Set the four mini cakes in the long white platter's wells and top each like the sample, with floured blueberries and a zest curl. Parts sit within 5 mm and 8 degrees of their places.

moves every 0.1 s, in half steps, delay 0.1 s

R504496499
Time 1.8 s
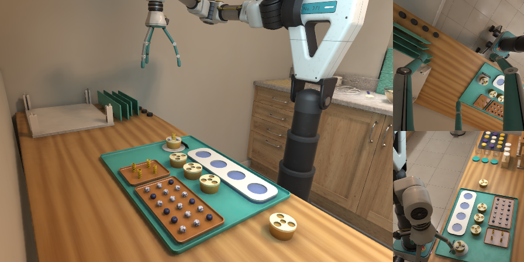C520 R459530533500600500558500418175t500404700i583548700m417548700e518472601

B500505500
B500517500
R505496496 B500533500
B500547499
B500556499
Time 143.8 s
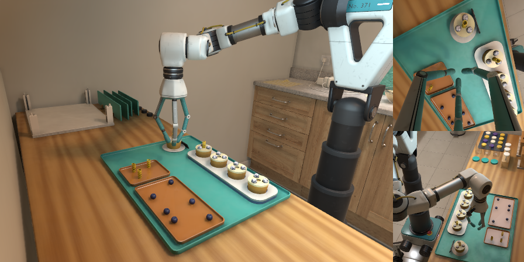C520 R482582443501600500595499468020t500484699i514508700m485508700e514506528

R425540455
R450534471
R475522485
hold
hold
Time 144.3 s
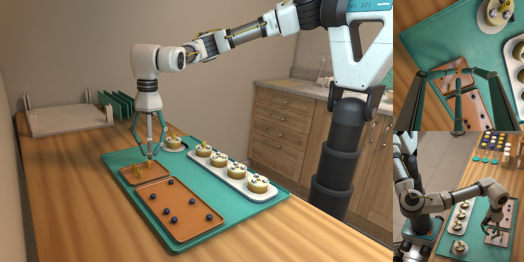C520 R467589434501600500595499468020t500484699i514508700m485508700e511510514

hold
hold
R503512500
R503524500
R503528500
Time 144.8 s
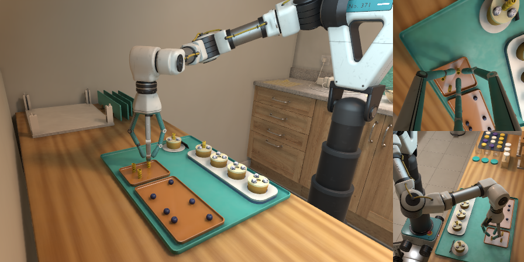C520 R466590434500600500595500468020t500484699i514508700m485508700e512511514

R502522499t500503500i497499500m503498500
Rt500505500i495497500m505497500
R504506499t500505500m505497500
Rt500505500i495497500m505497500
Rt500505500i495497500m506497500
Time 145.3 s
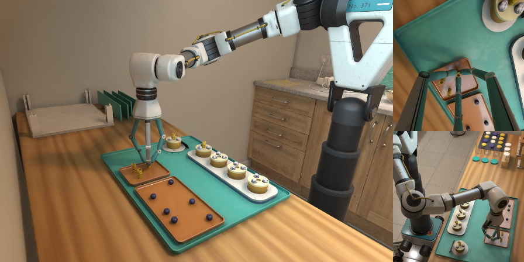C520 R466595434500600500595500468010t500489700i510505700m490506700e512513513

R503498500t500502500i497499499m503498499
Rt500504498i494497497m506496497
hold
hold
R511488501
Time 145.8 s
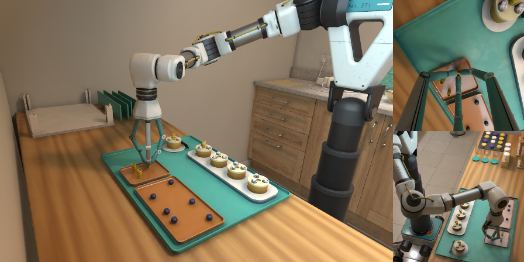C520 R466595434500600500595500468007t500490699i509505700m491505700e512513513

R523480502
R548470505
R577464509
R608460513500502500500
R629458516e511486561
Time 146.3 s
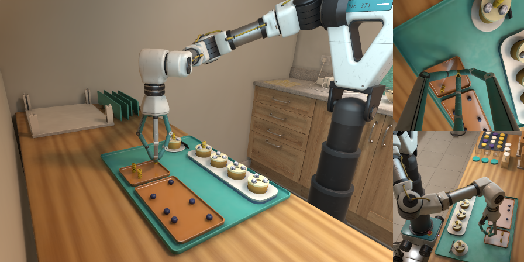C520 R474591435500600500595500468007t500490699i509505700m491505700e513512517

R642460519
R649464521
R651466521
R652470518
R642478519
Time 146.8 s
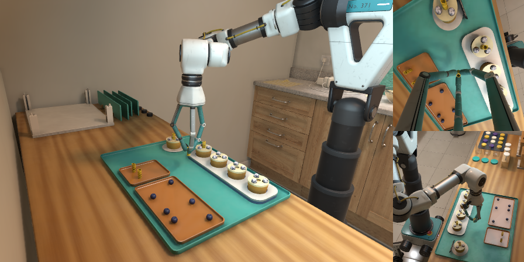C520 R501584438499600500594501467007t500490699i509505700m491505700e515510527

R626486516
R597498511
R569506508
R538506502
R520504502
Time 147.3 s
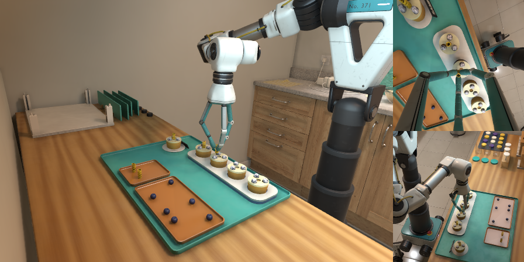C520 R521583440499600500594501467007t500490699i509505700m491505700e518512531

hold
hold
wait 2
R502510499
R503520500
R504524499
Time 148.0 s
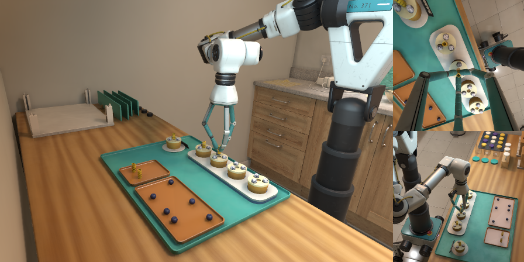C520 R523584440500600500594500467007t500490699i509505700m491505700e518513531

R504518499
R503510500
R503504500
hold
hold
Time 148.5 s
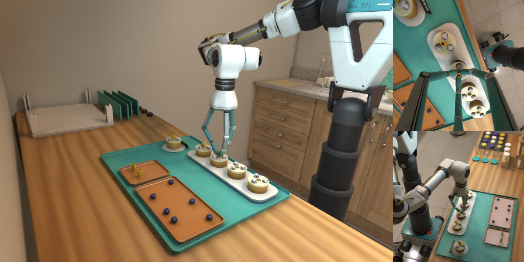C520 R523587440500600500594500467007t500490699i509505700m491505700e519514531

hold
Rt500502500i497498499m503498499
Rt500499500i500500501m500500501
Ri501501500m499501500
Rt500498500i501501500m499501500
R502500499t500498500i502501499m498501499
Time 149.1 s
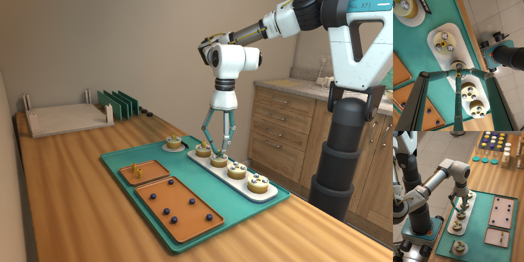C520 R523587440500600500594500467010t500489700i510505700m490506701e519514531

Rt500497500i502501500m497501500
Rt500496500i504503500m496502500
Ri503502500m497502500
hold
hold
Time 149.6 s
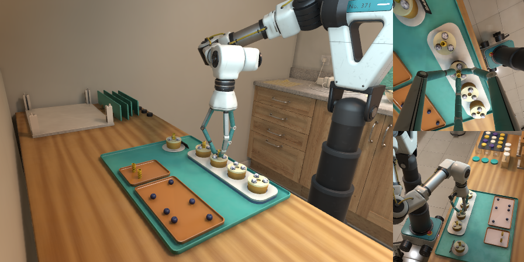C520 R523588440500600500594500467019t500484700i514508700m486508700e519514531

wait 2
R504486499
R503476500
R497458497
R487448493
R456446481
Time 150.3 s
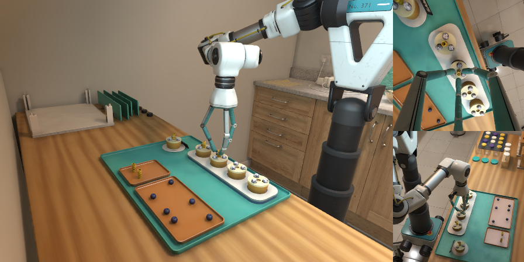C520 R523585440500600500594500467020t500483700i514508700m485508700e518513531

R427454467
R399470458
R383486451
R376500449
R375512447
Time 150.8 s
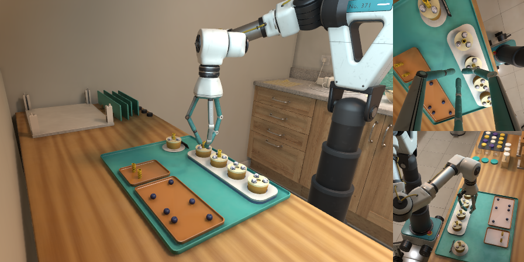C520 R511578436500600500594500467020t500483700i514508700m485508700e515510525

R375522447
R375528447e486500432
R374532450
R378534452
R389536456
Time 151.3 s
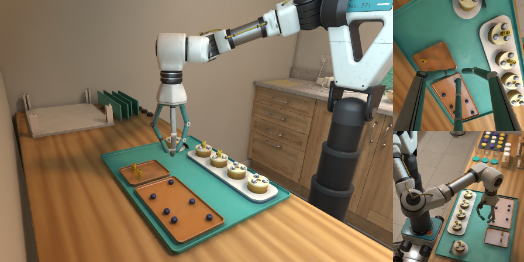C520 R483582425501600500594499467020t500483700i514508700m485508700e511510512

R404536462
R429530470500498503500
R454524481
R476514489
hold
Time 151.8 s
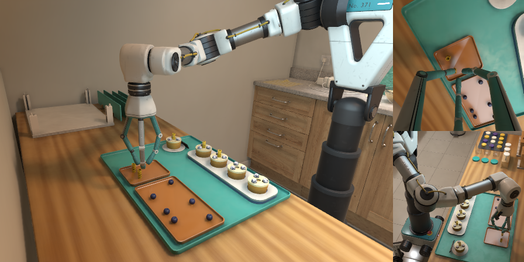C520 R465588419501600500595499467020t500483700i514508700m485508700e510511498

hold
hold
hold
R502512499
R500524500
R502528499
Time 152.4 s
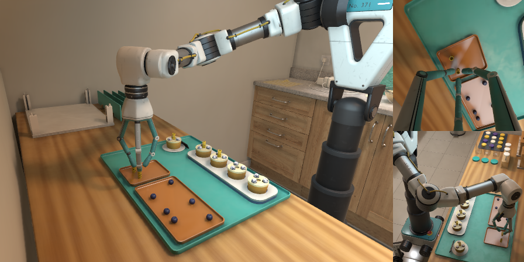C520 R462590418500600500595500468020t500483700i514508700m485508700e510512497

R502520499t500503500i497498500m504498500
R504510499t500505500i495497500m505497500
R503506500t500505500m505497500
R503502500t500505500i495497500m506497500
Rt500505500i495497500m506497500
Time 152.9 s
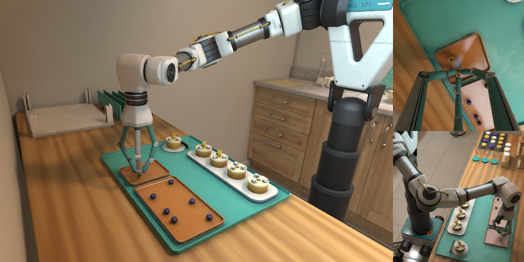C520 R462595418500600500595500468011t500488700i510506700m490506700e510513496

Rt500502500i498499499m503498499
Rt500504498i494497497m506496497
hold
hold
R511488501
R525480503
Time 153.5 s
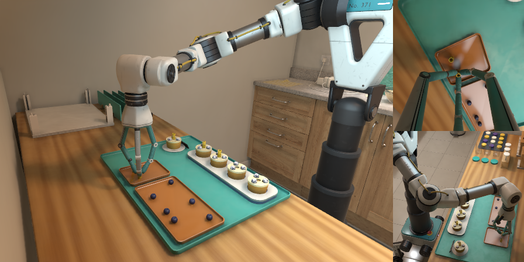C520 R462595418500600500595500468007t500490699i509505700m491505700e511513496

R555470504
R586466507
R617464511
R638464514
R651466514e507504559
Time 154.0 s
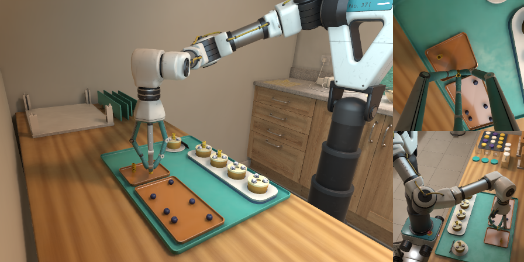C520 R473591418500600500595500468007t500490699i509505700m491505700e511514502

R656468515
R659470515
R659472515
R659476515
R658478516
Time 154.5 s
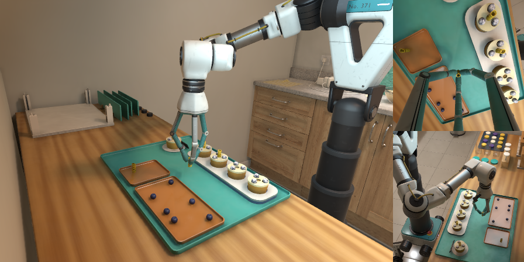C520 R502585420499600500595501468007t500490699i509505700m491505700e513515511

R649486515
R634490512
R606500509
R573506508
R542508504
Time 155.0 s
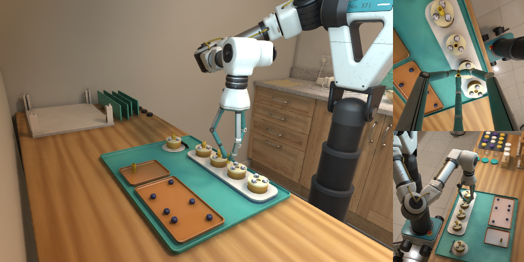C520 R530582422499600500595501468007t500490699i509505700m491505700e515520512

hold
hold
R504498499
hold
hold
R503508497
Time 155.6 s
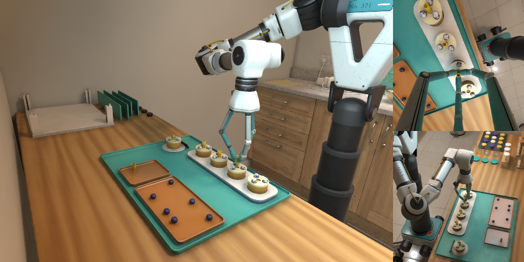C520 R535583423500600500595500468007t500490699i509505700m491505700e516522511

R503520497
R504524499
R503520500
hold
hold
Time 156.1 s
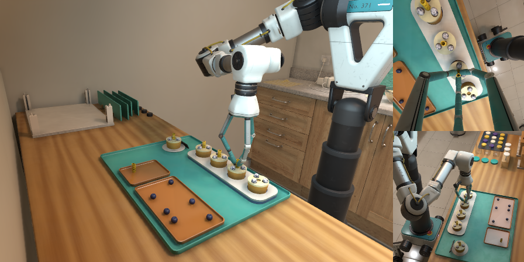C520 R535587423500600500595500468007t500490699i509505700m491505700e517523511

R503500500498500501500
hold
hold
hold
Rt500503499i496497499m505498498
Rt500501500i499499500m502499500
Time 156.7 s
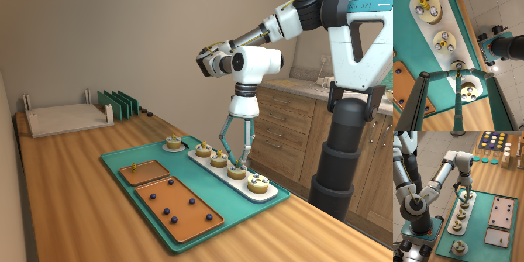C520 R535587423500600500595500468007t500490699i509505700m491505700e517523512

R502500499t500499500i501500500m499500500
Rt500499500i501501500m499500500
Rt500498500i501501500m498501500
Rt500497500i502501500m498501500
R504498499t500495500i504503500m494503500
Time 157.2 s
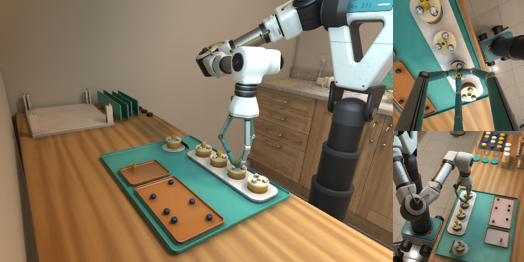C520 R535587423500600500595500468010t500488700i510506700m490505700e517523512

Rt500497500m496503500
Rt500498500m497502499
hold
Rm500500499
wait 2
R503486500
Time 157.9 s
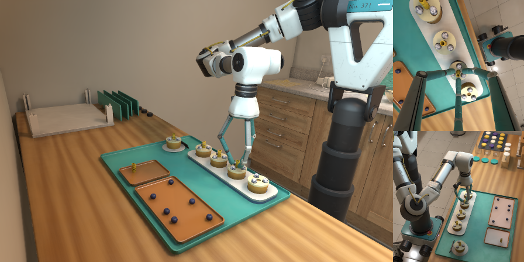C520 R535588423500600500595500468021t500483700i515509700m485508699e517523512

R500474500
R492458499
R479448499
R446448500
R413454501
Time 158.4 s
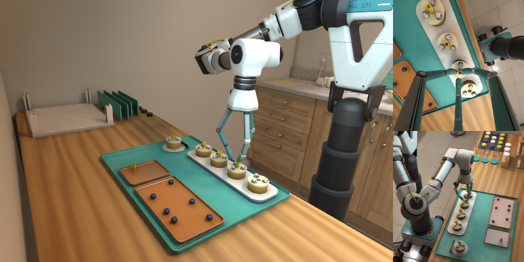C520 R533582423499600499595500468021t500483700i515509700m485508699e516521512

R384470504502500499500
R369484504
R362498504
R359506504
R357514505
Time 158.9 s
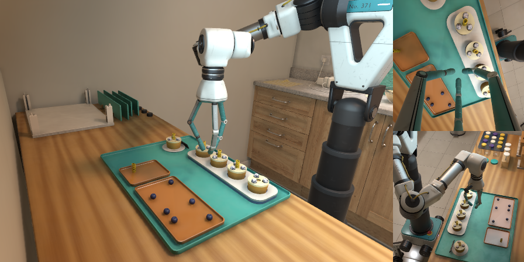C520 R510578424501600500595499468021t500483700i515509700m485508699e513514515

R359518504
R359522504
R362526504
R362528504
R364532505
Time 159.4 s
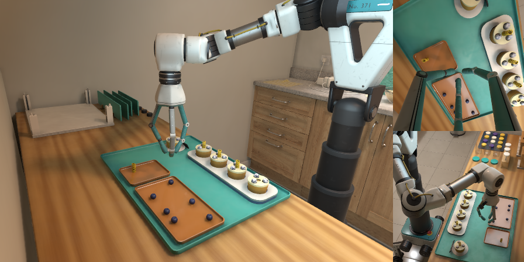C520 R482582426501600500595499468021t500483700i515509700m485508699e511511513

R376532503
R392532503
R419526502
R444522504
R470512501
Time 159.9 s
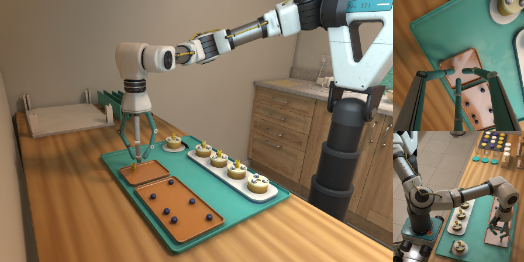C520 R459589427501600500595499468021t500483700i515509700m485508699e510511504

hold
R497500500
R502498499
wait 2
R502512499
R502524499
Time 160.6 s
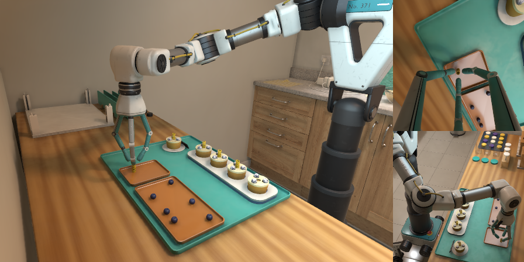C520 R456590427500600500595500468021t500483700i515509700m485508699e510511502

R502528499
R503522500t500503500i497498499m502499500
R503512500t500505500i495497499m504498500
Rt500505500
Rt500505500i496497500m504498500
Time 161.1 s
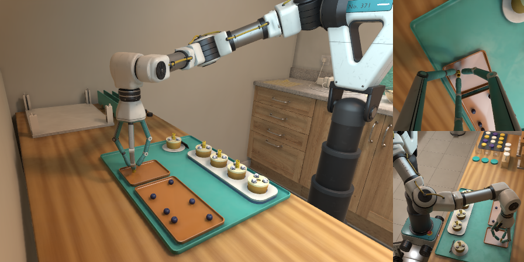C520 R456595427500600500595500468016t500486700i512507699m487508699e510513501

Rt500505500i497498500m504498500
Rt500505500i496498500m504498500
Rt500503499i497498499m503498499
Rt500504498i495496498m505496498
Rm505496497
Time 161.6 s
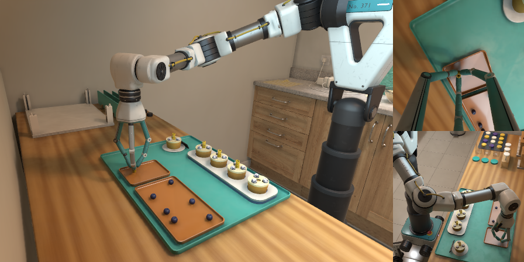C520 R456595427500600500595500468008t500491700i509506700m490506700e510513501

R504498499i495497498m505497498
R512490498e498492504
R525482495
R551474490
R580472484
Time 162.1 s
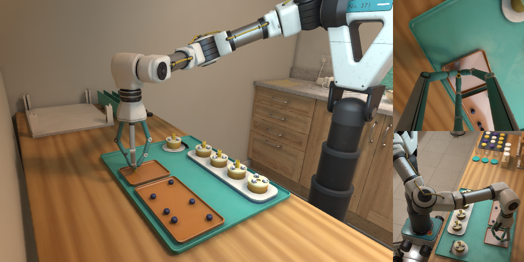C520 R457594426500600500595500468008t500491700i509505700m490506699e510512502

R610472477
R631470474
R644470471500502500500
R649472471
R651474470
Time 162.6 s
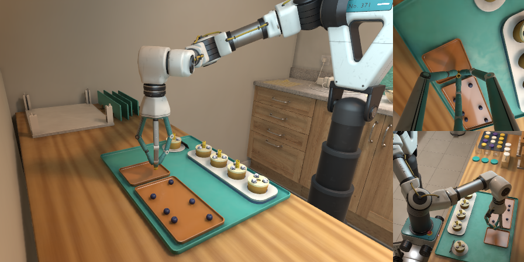C520 R476589422500600500595500468008t500491700i509505700m490506699e511513507

R651476470
R651478470
R651478470
R650480468
R651482467
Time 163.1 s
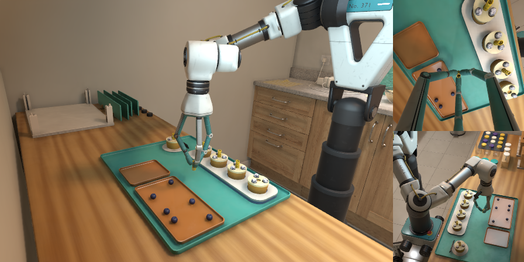C520 R505585415499600500594501467008t500491700i509505700m490506699e513518506

R651484467
R651486470e510524448
R639490472e503506446
R625496476e500498446
R596502481
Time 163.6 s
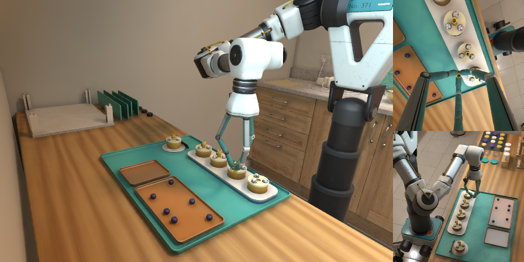C520 R534582408499600500594501467008t500491700i509505700m490506699e515523497

R570508487
R541508493
R520504496
hold
hold
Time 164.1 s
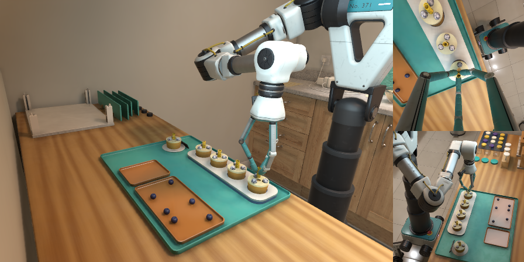C520 R547583405500600500594500467008t500491700i509505700m490506699e516524490

Rt500503499i496496498m505498498
hold
R503500500
R503510500
R501520502
